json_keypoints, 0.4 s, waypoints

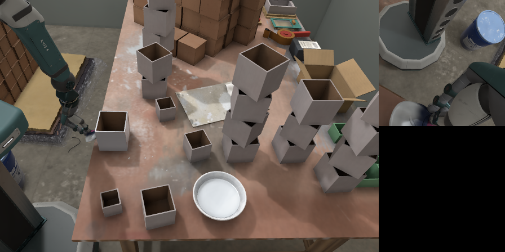R 173 356 848, 57 18 -80, -76 -24 -60, 0, tips 12 36 124, 23 45 124, 5 49 126. Base. Camera 780 -154 1709, -23 63 -74, 91 42 8
{"arm": {"points": [104.6, 334.8, 943.6, 181.0, 358.9, 853.7, 165.7, 354.1, 841.7], "thumb": [11.6, 35.8, 124.2], "index": [23.3, 45.2, 124.0], "middle": [4.6, 49.1, 126.4]}, "base": [0.0, 0.0, 0.000]}

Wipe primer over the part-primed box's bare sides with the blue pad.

{"arm": {"points": [115.2, 318.1, 894.6, 191.6, 342.5, 804.8, 176.4, 337.7, 792.8], "thumb": [16.6, 53.1, 118.4], "index": [19.7, 37.5, 120.8], "middle": [4.3, 41.9, 122.3]}}
